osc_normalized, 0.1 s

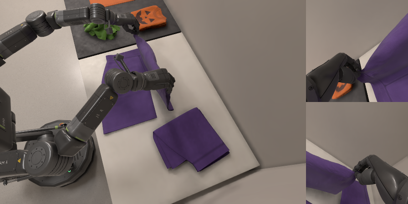R 791 -168 1072, 37 -1 -93, 93 -1 37, 0, tips 14 51 120, 24 56 126, 3 58 126, -12 49 122, -28 51 110. L 796 252 961, 34 0 -94, -94 1 -34, 0, tips 16 -46 122, 22 -58 126, 3 -53 125, -13 -49 122, -28 -50 110. Base. Camera 612 -486 1682, 16 39 -91, 94 -35 2

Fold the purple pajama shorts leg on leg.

[0.001, 0.002, 0.003, 0.000, 0.000, 0.000, 1.00, 0.000, 0.000, 0.000, 0.000, 0.000, 0.000, 0.000, 0.000, 0.000, 0.000, 0.000, 0.000, 0.000, 0.000, 0.000, -0.001, 0.003, 0.000, 0.000, 0.000, 0.000, 1.00, 0.000, 0.000, 0.000, 0.000, 0.000, 0.000, 0.000, 0.000, 0.000, 0.000, 0.000, 0.000, 0.000, 0.000, 0.000, 0.000, 0.000, 0.000]
